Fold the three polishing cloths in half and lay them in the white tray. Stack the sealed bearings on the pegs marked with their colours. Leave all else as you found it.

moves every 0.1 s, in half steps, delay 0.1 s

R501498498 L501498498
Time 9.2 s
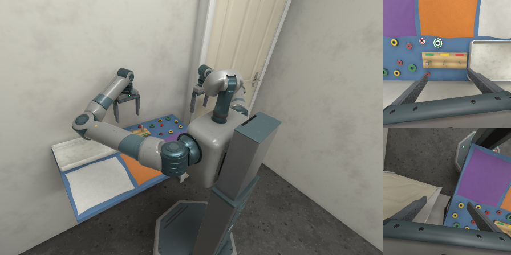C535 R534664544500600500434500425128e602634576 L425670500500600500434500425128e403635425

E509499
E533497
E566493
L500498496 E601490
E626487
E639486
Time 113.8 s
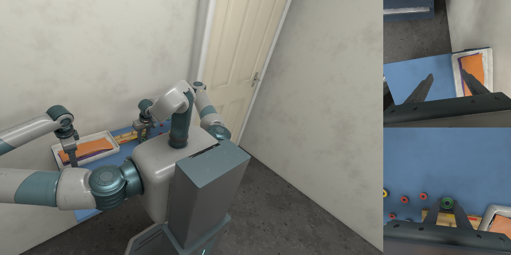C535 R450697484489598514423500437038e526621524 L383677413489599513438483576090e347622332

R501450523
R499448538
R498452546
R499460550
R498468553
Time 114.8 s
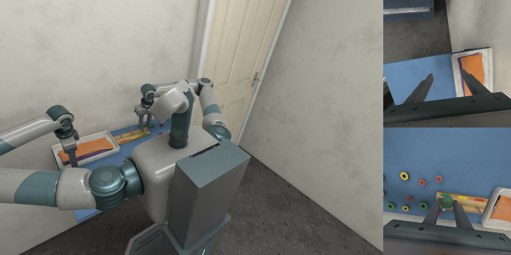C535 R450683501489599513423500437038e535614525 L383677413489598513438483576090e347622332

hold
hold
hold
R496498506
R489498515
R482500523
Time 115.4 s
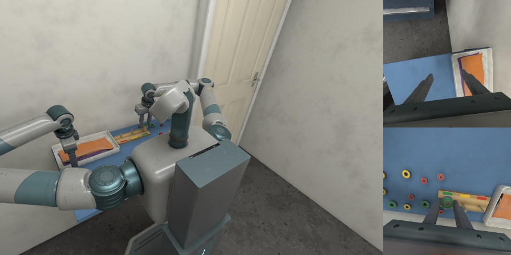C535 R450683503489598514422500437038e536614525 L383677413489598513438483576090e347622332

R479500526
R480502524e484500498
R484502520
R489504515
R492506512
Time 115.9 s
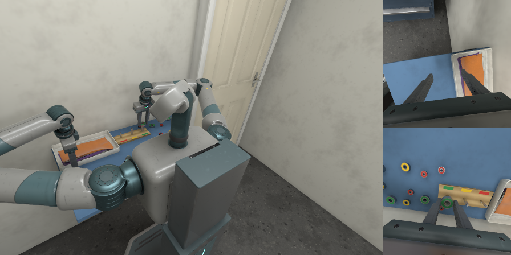C535 R445684508490599513422500437038e534614524 L383677413489598513438483576090e347621332

R494508507
R497508503
hold
hold
hold
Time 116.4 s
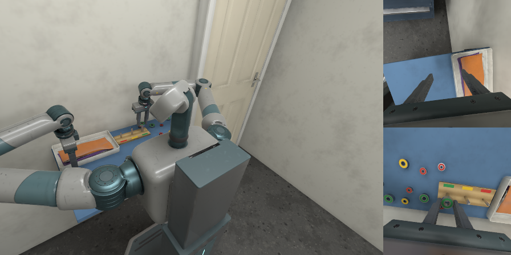C535 R444685510489599514423500437038e533616525 L383677413489599513438483576090e347621332

R503500501
R504502500
R504504500
R504506498
R502508499
R502508499
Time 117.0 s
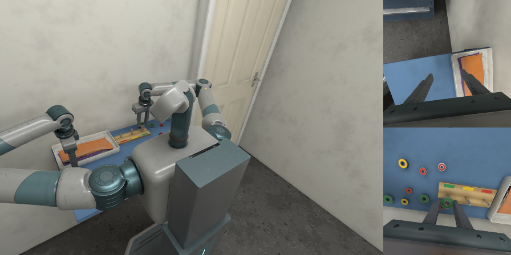C535 R444687510489598514422500437038e533616525 L383677413489599513438483576090e347621332

R502510499
R502512499
hold
hold
hold
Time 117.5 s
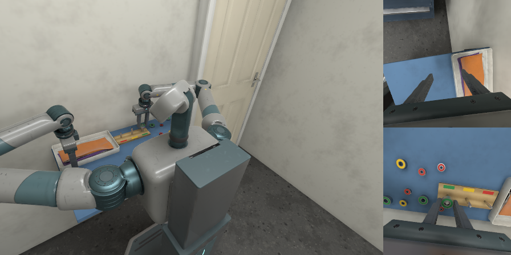C535 R444689510489599513422500437038e533617525 L383677413489598513438483576090e347621332

R500502500
R500506500
R500512500
R501516502
R501518502
R501520502
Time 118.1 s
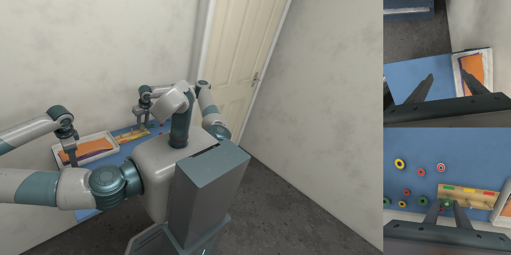C535 R444691510490599513422500437038e533619525 L383677413489598513438483576090e347621332

R501518502
R501520502
R501518502
R501518502
R501516502
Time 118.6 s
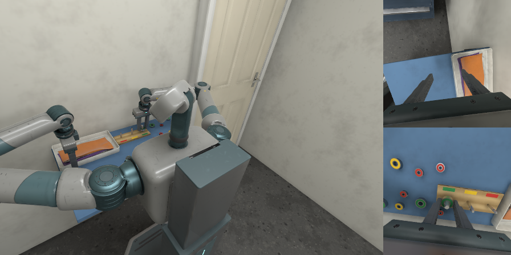C535 R444695510490599513423500437038e532621525 L383677413489598513438483576090e347621332

R501512502
hold
hold
hold
R501500502
R501502502501500502514
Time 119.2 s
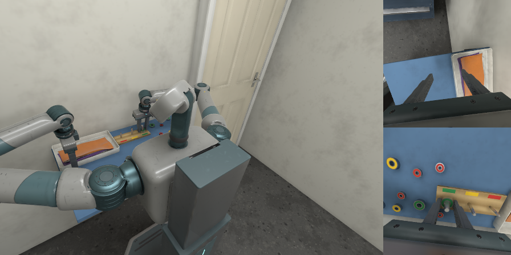C535 R444698510489599513423500437038e532623525 L383677413489598513438483576090e347621332

hold
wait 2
R501498497
hold
hold
R502488499
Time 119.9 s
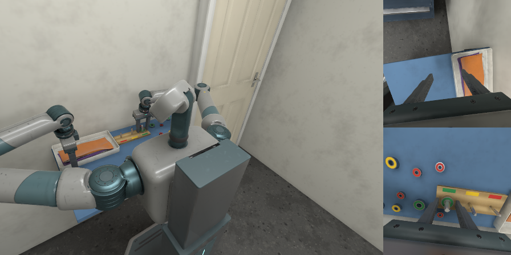C535 R444698510489598514423500437052e533623525 L383677413489598513438483576090e347621332

R502476499
R502466499
R502464499
R502464499
R502466499
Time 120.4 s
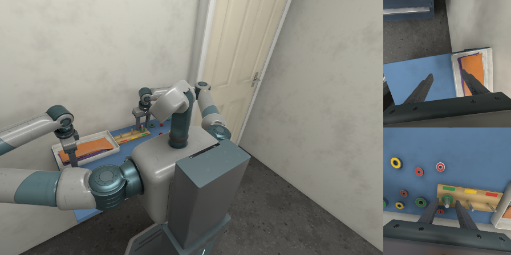C535 R444693510489598514423500437052e533621525 L383677413489598513438483576090e347621332

R502466499
R502466499
R505464502e501476497
R508466508500500500504
R516476522
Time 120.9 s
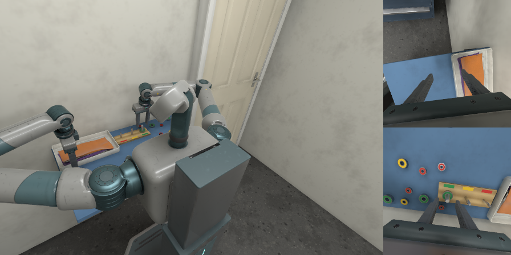C535 R444686511489598514423500437053e533617525 L383677413489599513438483576090e347621332

R524488537500502500504
R536498554
R542504565
R545516566
R542528565
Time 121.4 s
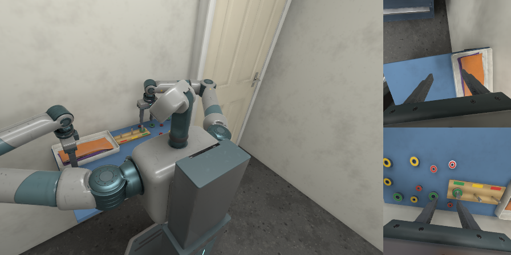C535 R450684520489598513422500437060e540616525 L383677413489598513438483576090e347621332

R538542558
R531548548
R522546532
R515536520
R508528508
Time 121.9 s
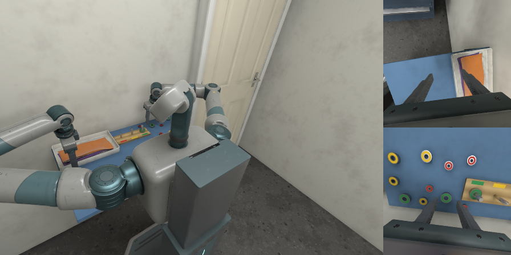C535 R456693531489598513422500437060e549621526 L383677413489599513438483576090e347621332

R503522503
R503516501
R502514499
R502512499
R501512497
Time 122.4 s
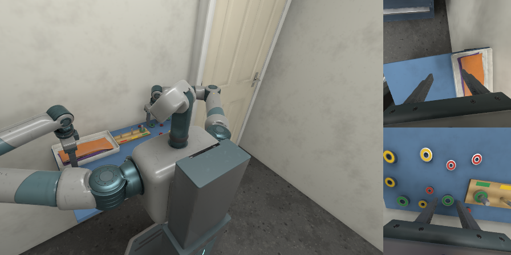C535 R457698532489598514422500437060e549624526 L383677413489598513438483576090e347621332

R501512497
R501512497
R502512499
R500510500
R502508499
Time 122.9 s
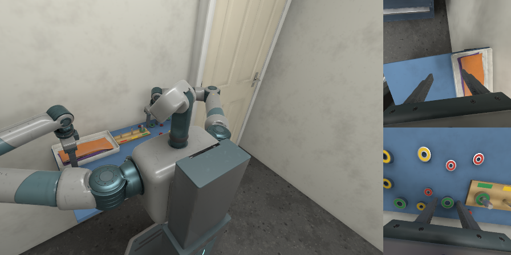C535 R457701532489598514422500437060e549626526 L383677413489598513438483576090e347621332

hold
R502500499
R502498499
hold
R502498499500500500473
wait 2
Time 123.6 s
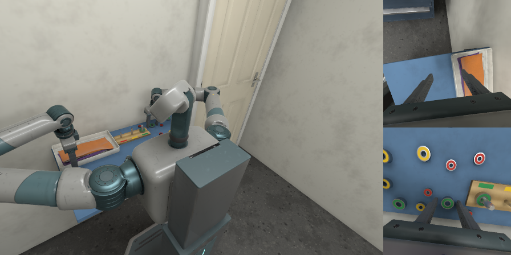C535 R457702532489598514422500437046e549626526 L383677413489599513438483576090e347621332

hold
hold
R501498497500500500494
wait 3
R502490499e496490500
R502482499
R502470499
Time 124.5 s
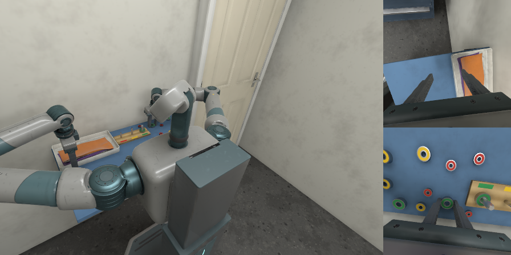C535 R457701532489598514422500437038e549626526 L383677413489599513438483576090e347621332

R501460497
R494444485
R482430468
R469424448
R460430432
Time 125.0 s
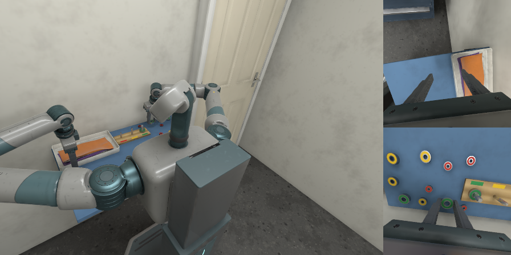C535 R455691529489598514422500437038e548621526 L383677413489599513438483576090e347621332

R454452422
R455476419
R463492433e443488494
R473498451
R483502470
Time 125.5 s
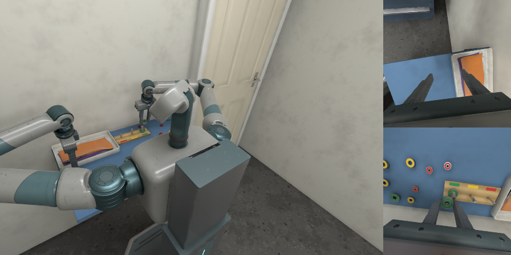C535 R446684514489598514422501437038e537616525 L383678413489599513438483576090e347621332

R491506480
R495508489
R499510492
hold
hold
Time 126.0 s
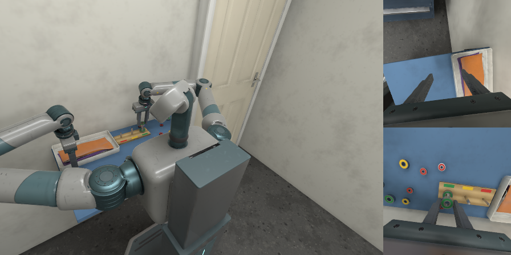C535 R444685510489598514422500437038e533615525 L383677413489598513438483576090e347622332

hold
R502498499
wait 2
R502500499
R502502499
R502504499
R502506499
R503506501
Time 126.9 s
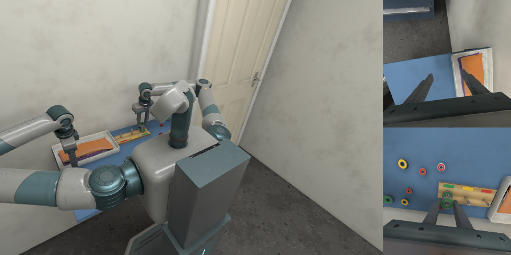C535 R444686510489598514422500437038e533616525 L383677413489599513438483576090e347622332

R502508499
R502508499
R503512501
R501514502
R501514502
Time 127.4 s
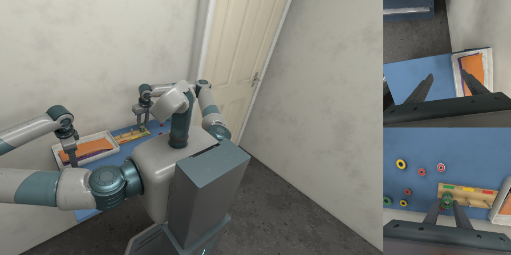C535 R444689510489599513422500437038e533617525 L383677413489598513438483576090e347622332

R501516502
R501516502
R501518502
R501516502
R501518502
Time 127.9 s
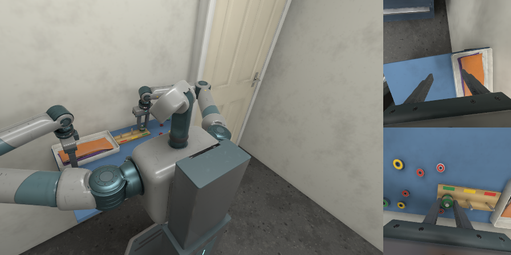C535 R444692510489599513422500437038e533619525 L383677413489598513438483576090e347622332

R501516502
hold
hold
hold
hold
R499500503500500500514
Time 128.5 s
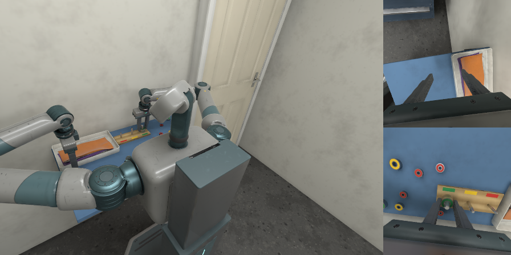C535 R444695510489599513422500437038e533621525 L383677413489598513438483576090e347622332

hold
hold
R502498499
hold
hold
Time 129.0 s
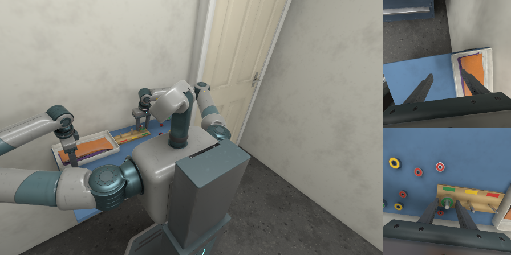C535 R444695510490599513422500437052e532621525 L383677413489599513438483576090e347622332

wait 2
R502488499
R502478499
R502468499
R502466499
R502466499
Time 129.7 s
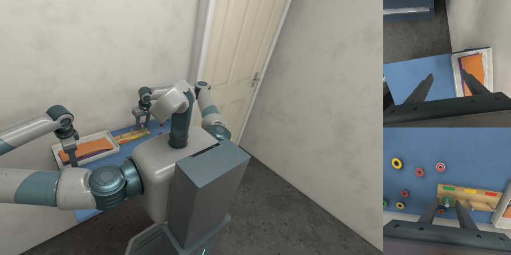C535 R444692510489599513422500437052e533620525 L383677413489599513438483576090e347622332

R502466499
R504464500
R509466505500500500504
R519476518
R527488534501500502504e534494503
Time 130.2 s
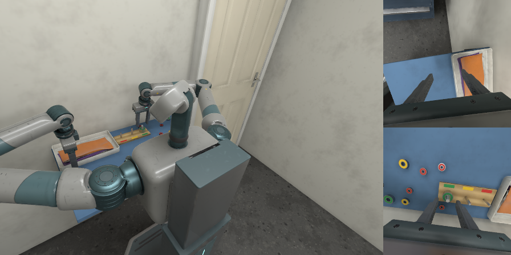C535 R444685511489599513422500437056e533616525 L383677413489599513438483576090e347622332

R541498552
R551502565
R556504570
R556506572
R559506573
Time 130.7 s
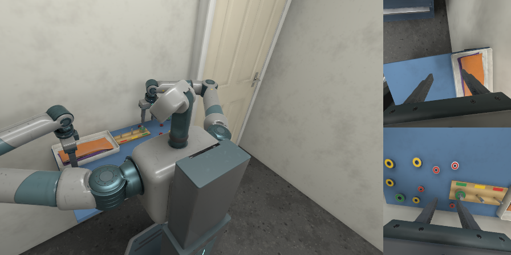C535 R452684521489598513422500437060e544616525 L383677413489598513438483576090e347621332

R561508576
R564508579
R562512580e555510496
R561512578e552510495
R561514576e542510495
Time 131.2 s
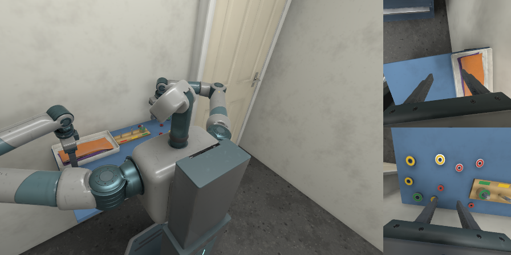C535 R465686538489598513422499437060e558619525 L383677413489598513438483576090e347621332

R559514573e537510495
R555516568
R547516560
R542516554
R536516544
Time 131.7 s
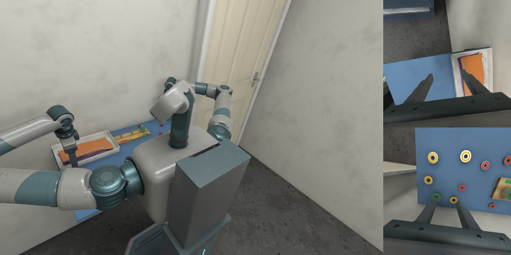C535 R477690553489598513422499437060e567621524 L383677413489598513438483576090e347622332

R527516534
R517516521
R512518512
R506520504
R504522500
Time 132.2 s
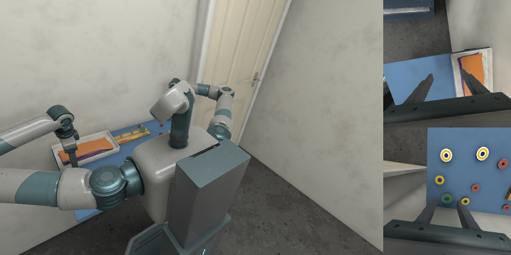C535 R482694560489598513422500437060e570624523 L383677413489598513438483576090e347622332

R502518499
R502514499
R500512500
R499512498
R499512498
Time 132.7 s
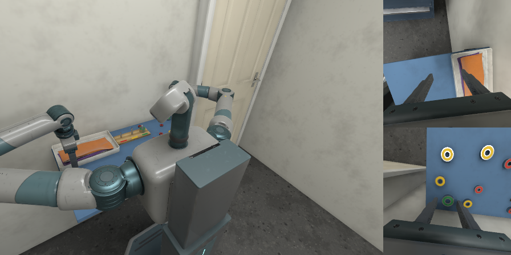C535 R482698561489598513422500437060e571625523 L383677413489599513438483576090e347622332

R501512497
R502512499
R502512499
hold
hold
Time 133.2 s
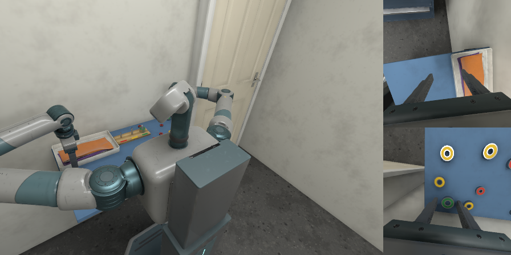C535 R482701561489598514422500437060e570627524 L383677413489598513438483576090e347622332

hold
R501498497
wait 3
R501498497500500500473
hold
hold
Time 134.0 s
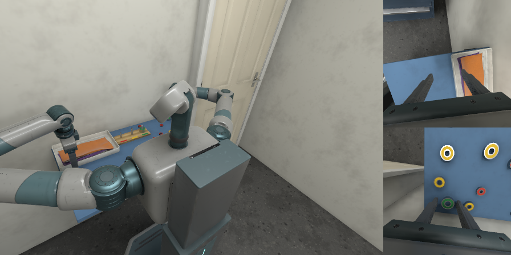C535 R482702561489598514422500437043e570627524 L383677413489598513438483576090e347622332

hold
hold
R500498500500500500493
hold
R500498500500500500504
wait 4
R501488497
R501478497
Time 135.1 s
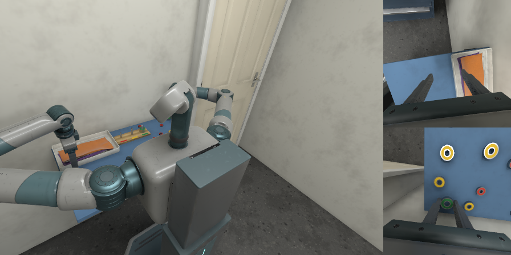C535 R482702561489598513422500437039e570627524 L383677413489598513438483576090e347622332

R501468497
R501466497
R496466491
R488466481
R474464463
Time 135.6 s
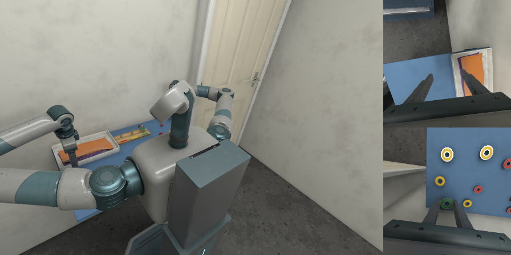C535 R482697560489598513422500437039e570625523 L383677413489598513438483576090e347622332

R460464445e467476505
R447464425e459474506
R437466412
R430466401
R426470397
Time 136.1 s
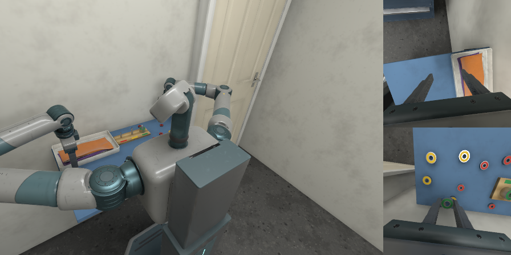C535 R473689549489598514422500437039e565620524 L383677413489599513438483576090e347622332

R423472394
R423476396
R427482400
R435488408e417484498
R439492413
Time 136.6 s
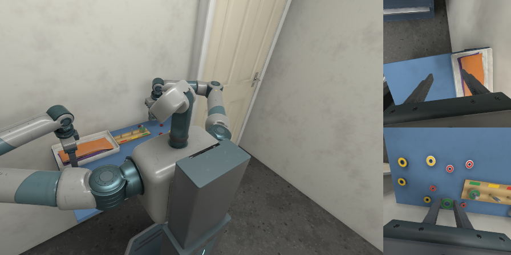C535 R457684527489598514422500437039e549617526 L383677413489599513438483576090e347621332

R445496421
R456498438
R469500457
R483502475
R491506484
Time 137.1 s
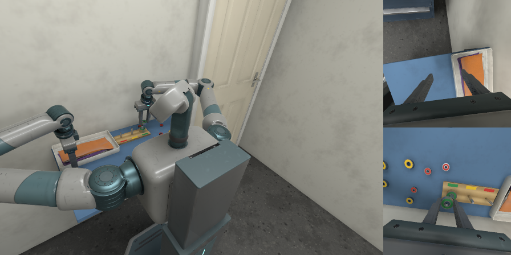C535 R446684512489598514422500437039e536615525 L383677413489599513438483576090e347622332

R496508491
R498510494
R500506496
R501502497
hold
